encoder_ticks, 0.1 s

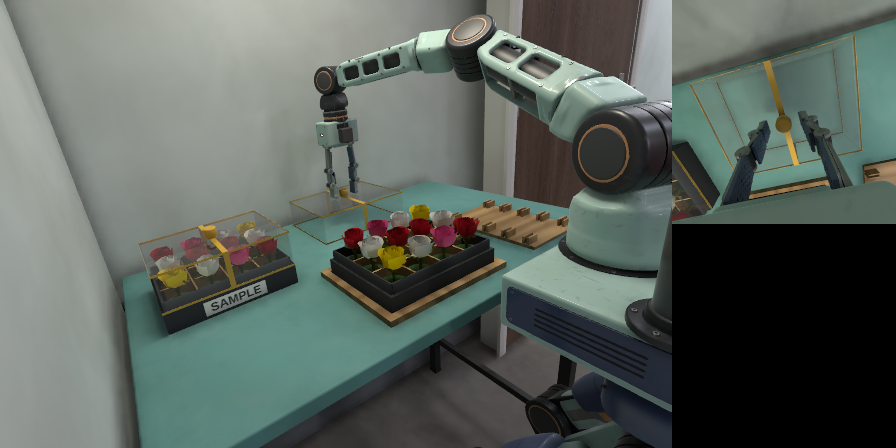R joints 20 63 60 56 -50 83 26, 673 50 101, 0 1 -100, 0 -100 -1, 52. Torso joints 295. Base. Camera -174 558 371, 82 -45 -35, -52 -84 -12
2275,2761,2728,2686,1477,2996,2346,52,295,0,0,2048

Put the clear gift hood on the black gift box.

2276,2763,2727,2691,1477,2989,2347,52,295,0,0,2048
